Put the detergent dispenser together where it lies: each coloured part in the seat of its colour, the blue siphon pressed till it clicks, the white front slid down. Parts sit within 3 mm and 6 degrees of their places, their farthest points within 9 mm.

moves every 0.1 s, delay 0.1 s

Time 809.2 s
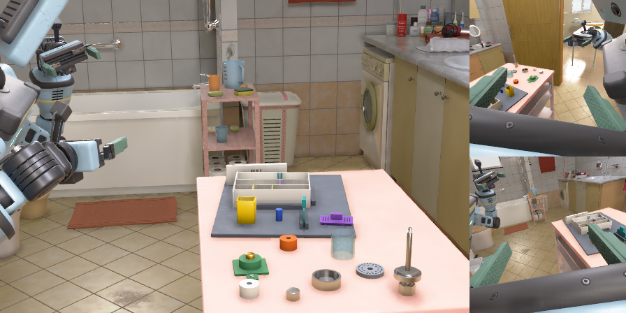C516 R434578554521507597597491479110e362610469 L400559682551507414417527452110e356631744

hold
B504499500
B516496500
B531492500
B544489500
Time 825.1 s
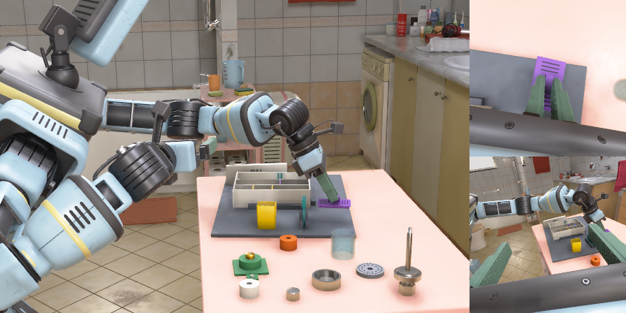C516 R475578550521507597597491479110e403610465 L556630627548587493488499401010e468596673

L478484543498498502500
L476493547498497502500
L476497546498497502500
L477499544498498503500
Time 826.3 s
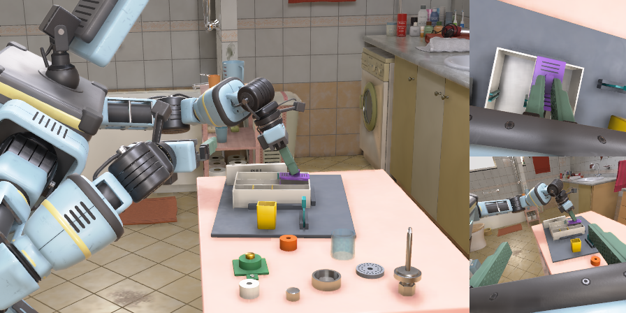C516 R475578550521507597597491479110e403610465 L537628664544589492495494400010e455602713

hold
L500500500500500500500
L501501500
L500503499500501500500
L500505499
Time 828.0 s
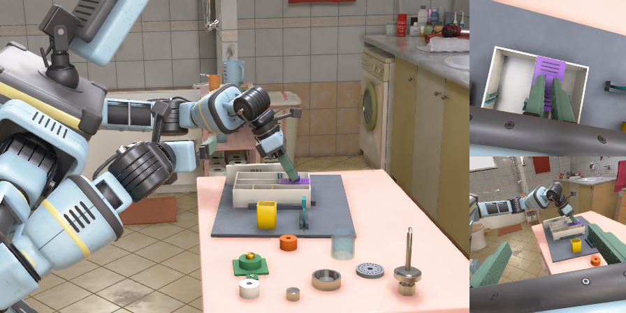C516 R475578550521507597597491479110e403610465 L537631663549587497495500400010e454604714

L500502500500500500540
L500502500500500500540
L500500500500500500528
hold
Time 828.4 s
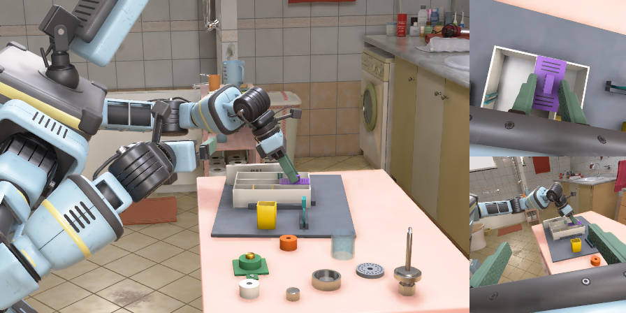C516 R475578550521507597597491479110e403610465 L537632664549587497495500400038e454604714

hold
L500499499
L500492499
L499484498
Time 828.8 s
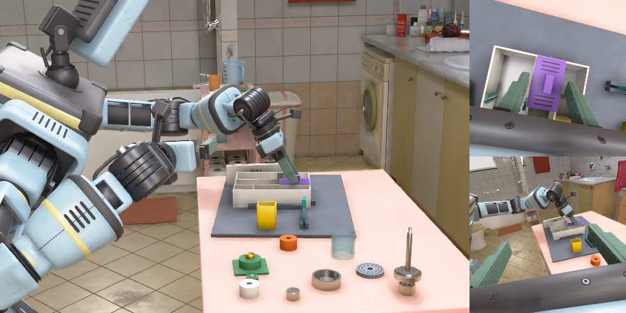C516 R475578550521507597597491479110e403610465 L536632663549587497495500400052e454604714

L490481489500500501500
L480484477500501501500
L472490468500502501500
L468496463500502502500
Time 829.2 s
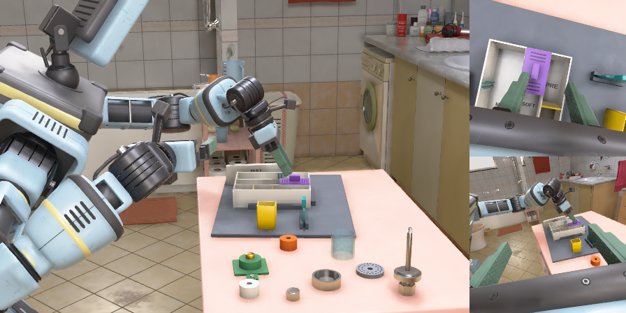C516 R475578550521507597597491479110e403610465 L531624657548587497494500400052e455601713

L467498462500502502500
L467499462500502502500
L469499464500502502500
L471499466500502502500
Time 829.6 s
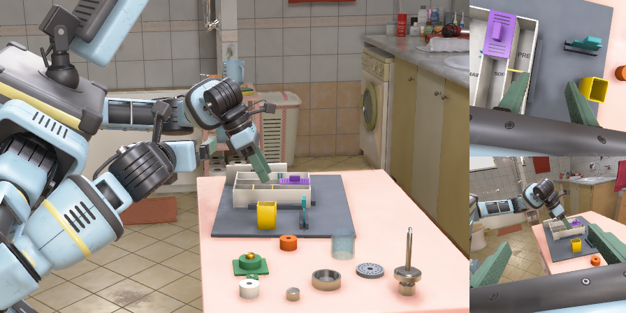C516 R475578550521507597597491479110e403610465 L516624640546589495491499400052e458602707

L475501471
L480505477501501502500
L487509485e504497492
L493510492e501495500
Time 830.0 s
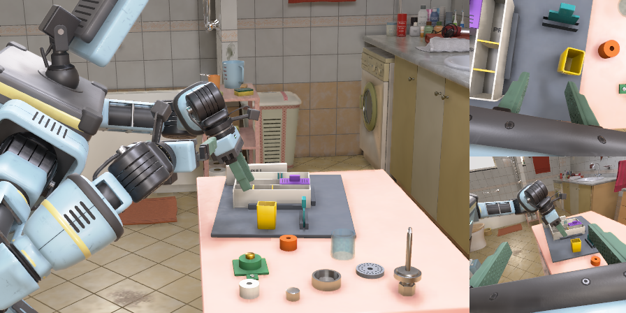C516 R475578550521507597597491479110e403610465 L507625628544590495489500401052e461602700

L498507498e500498501
Le499501502
L500501500
hold
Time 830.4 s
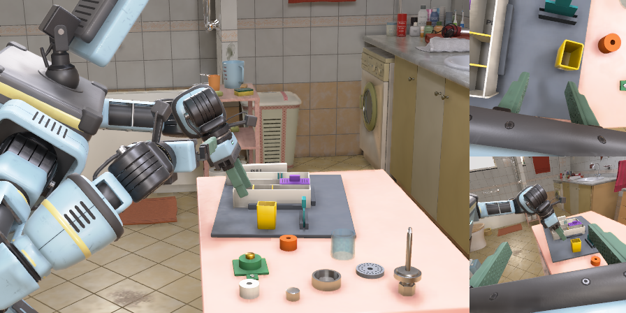C516 R475578550521507597597491479110e403610465 L506627627544590495489500401052e462601700

L501500499
L507499495
L514499489
L520499484500501500500
L522499482
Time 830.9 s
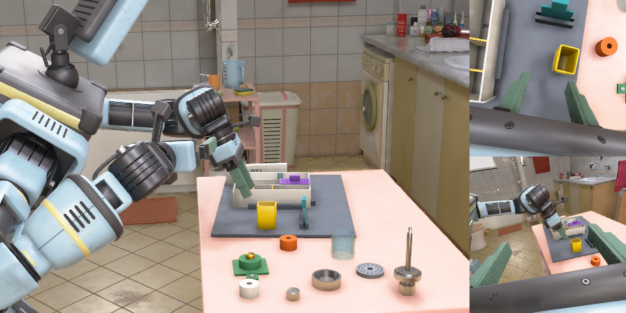C516 R475578550521507597597491479110e403610465 L509627625543590495489500401052e463601697

L519500485499501499500
L514500489
L508500495
hold
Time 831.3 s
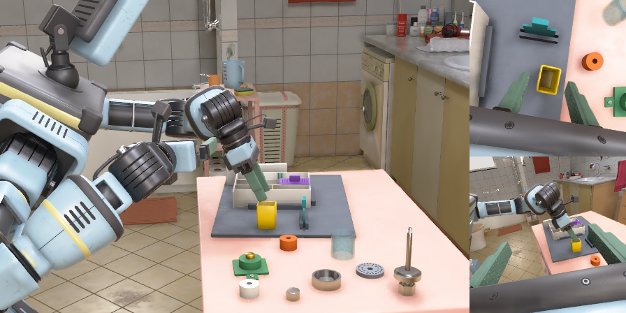C516 R475578550521507597597491479110e403610465 L517627619544590494488499401052e465600690

L500500500
hold
hold
L500505500
L500510500
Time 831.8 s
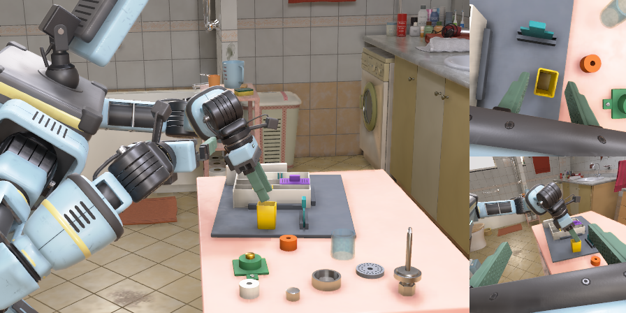C516 R475578550521507597597491479110e403610465 L517627618544590494488499401052e465599689

L500512500501499501500
L500512500
L500509500500500500500
L500506500
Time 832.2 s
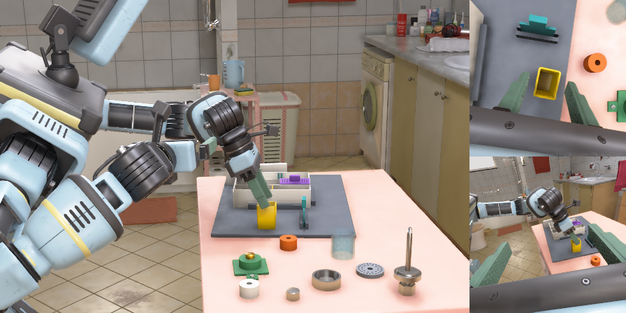C516 R475578550521507597597491479110e403610465 L517632618543590495488500401052e465602689

hold
hold
hold
L500500500500500500470
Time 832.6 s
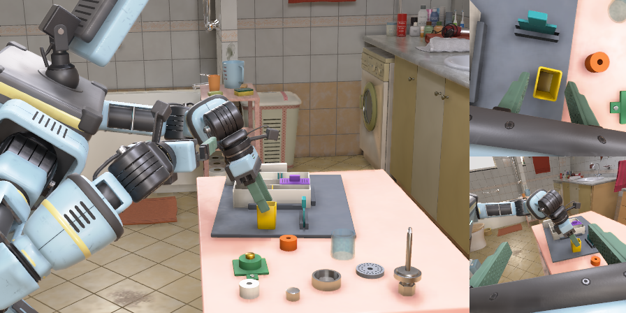C516 R475578550521507597597491479110e403610465 L517633618544590495488500401052e465603689

hold
hold
hold
hold
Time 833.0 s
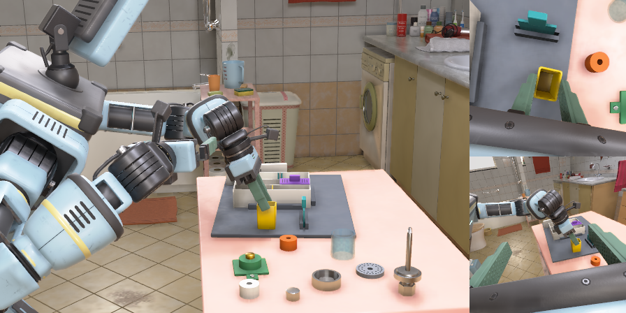C516 R475578550521507597597491479110e403610465 L517633618544590495488500401032e465603689

hold
L500496501
L500487503
L500479510500499500500
L500476522500498500500
L499477535500498500500
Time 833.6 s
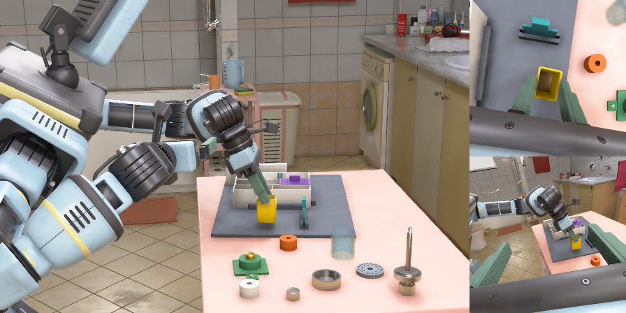C516 R475578550521507597597491479110e403610465 L517628620544590495489500401032e465600691

L499480544500498500500
L499485547500497500500
L499488545500497501500
L499490541500498501500
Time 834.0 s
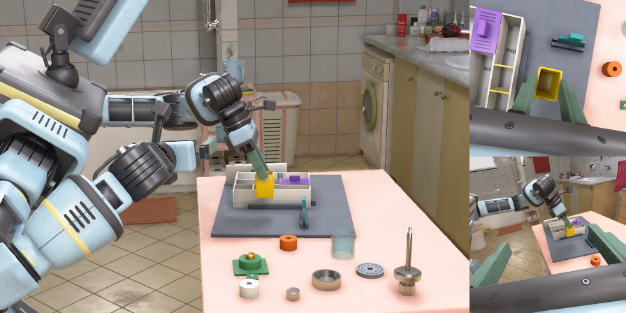C516 R475578550521507597597491479110e403610465 L517620637544590496492500400032e461597704

L500494535500498500500
L500500526
L500507516
L500509507
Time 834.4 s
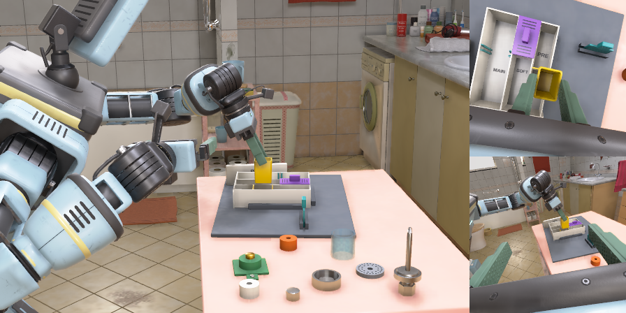C516 R475578550521507597597491479110e403610465 L516617653544590497495499400032e455596714

L500506502
hold
hold
hold
